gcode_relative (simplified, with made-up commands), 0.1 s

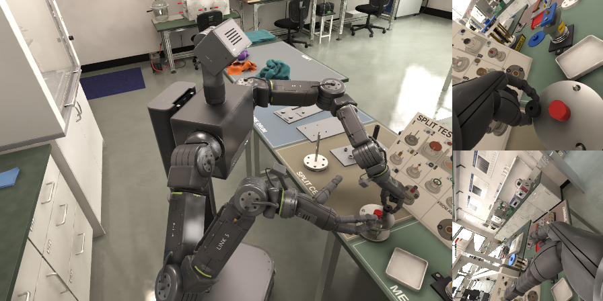R 476 -273 409, 69 73 5, 71 -65 -27, 81, tips 13 -10 103, 18 89 104, 3 90 105, -11 90 102, -24 88 86. L 609 45 95, 1 0 -100, -100 9 -1, 4, tips -1 -27 104, 27 -50 105, 5 -38 58, -8 -35 51, -18 -34 47. Base. Camera 434 -729 852, -36 72 -60, 92 39 -8

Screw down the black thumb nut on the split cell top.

T2 G91 G1 X0.0 Y0.0 Z0.0 A0.0 B0.0 C0.0 S10.0
T2 M100 (thumb) 2.5 2.4 0.1
T2 M100 (index) -2.0 -2.3 0.1
